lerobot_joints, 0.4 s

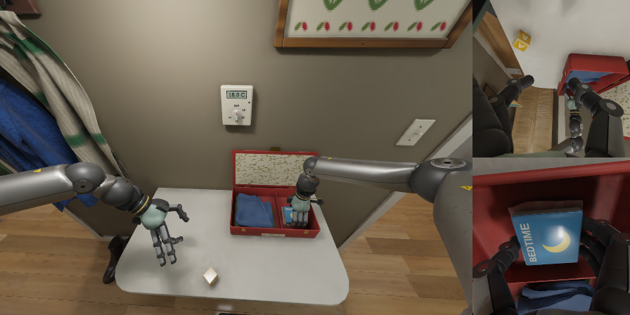R joints 89 35 -119 84 -60 4 -41, 558 -252 30, -2 1 -100, -100 0 2, 80, tips 0 -52 145, 23 46 146, 0 46 147, -23 46 146. L joints 111 76 -124 129 -48 16 -36, 391 203 193, 0 -57 -82, 100 0 0, 49, tips 0 34 145, 23 -103 129, 0 -32 147, -23 -102 129. Torso joints 786. Base. Camera 140 5 723, 77 4 -64, 5 -100 0
{"right_j1.pos": 89.1, "right_j2.pos": 35.0, "right_j3.pos": -119.4, "right_j4.pos": 83.5, "right_j5.pos": -60.4, "right_j6.pos": 3.6, "right_j7.pos": -40.7, "right_grip.pos": 63, "right_thumb_x.pos": 0.0, "right_thumb_y.pos": -51.6, "right_thumb_z.pos": 145.1, "right_index_x.pos": 23.0, "right_index_y.pos": 45.8, "right_index_z.pos": 146.5, "right_middle_x.pos": 0.0, "right_middle_y.pos": 45.8, "right_middle_z.pos": 146.5, "right_ring_x.pos": -23.0, "right_ring_y.pos": 45.7, "right_ring_z.pos": 146.2, "left_j1.pos": 110.7, "left_j2.pos": 75.7, "left_j3.pos": -124.0, "left_j4.pos": 129.4, "left_j5.pos": -48.1, "left_j6.pos": 16.3, "left_j7.pos": -35.8, "left_grip.pos": 39, "left_thumb_x.pos": 0.0, "left_thumb_y.pos": 34.0, "left_thumb_z.pos": 145.1, "left_index_x.pos": 23.0, "left_index_y.pos": -102.8, "left_index_z.pos": 129.0, "left_middle_x.pos": 0.0, "left_middle_y.pos": -32.5, "left_middle_z.pos": 146.7, "left_ring_x.pos": -23.0, "left_ring_y.pos": -102.4, "left_ring_z.pos": 129.4, "t1.pos": 786.2, "forward.pos": 0.0, "left.pos": 0.0, "turn_left.pos": 0.0}

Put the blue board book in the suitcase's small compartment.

{"right_j1.pos": 89.1, "right_j2.pos": 35.1, "right_j3.pos": -119.4, "right_j4.pos": 83.8, "right_j5.pos": -60.4, "right_j6.pos": 3.5, "right_j7.pos": -40.5, "right_grip.pos": 65, "right_thumb_x.pos": 0.0, "right_thumb_y.pos": -52.4, "right_thumb_z.pos": 145.4, "right_index_x.pos": 23.0, "right_index_y.pos": 46.9, "right_index_z.pos": 146.5, "right_middle_x.pos": 0.0, "right_middle_y.pos": 46.9, "right_middle_z.pos": 146.5, "right_ring_x.pos": -23.0, "right_ring_y.pos": 46.7, "right_ring_z.pos": 146.2, "left_j1.pos": 110.7, "left_j2.pos": 75.7, "left_j3.pos": -124.0, "left_j4.pos": 129.4, "left_j5.pos": -48.1, "left_j6.pos": 16.3, "left_j7.pos": -35.8, "left_grip.pos": 39, "left_thumb_x.pos": 0.0, "left_thumb_y.pos": 34.4, "left_thumb_z.pos": 145.2, "left_index_x.pos": 23.0, "left_index_y.pos": -102.5, "left_index_z.pos": 128.6, "left_middle_x.pos": 0.0, "left_middle_y.pos": -32.7, "left_middle_z.pos": 146.7, "left_ring_x.pos": -23.0, "left_ring_y.pos": -102.8, "left_ring_z.pos": 129.2, "t1.pos": 786.2, "forward.pos": 0.0, "left.pos": 0.0, "turn_left.pos": 0.0}
